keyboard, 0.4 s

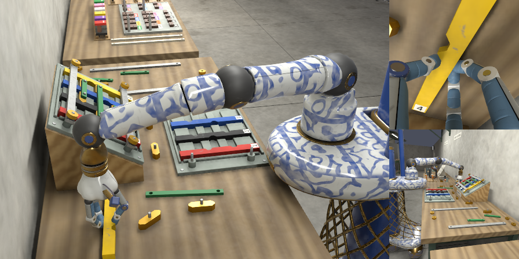R -224 765 866, 1 100 -2, -100 1 -9, 9, tips 0 -27 145, 5 2 146, -4 2 146. Base. Camera 784, 0 51 86, 100 0 0

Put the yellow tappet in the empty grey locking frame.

> d17 r44 w11 e2 z16
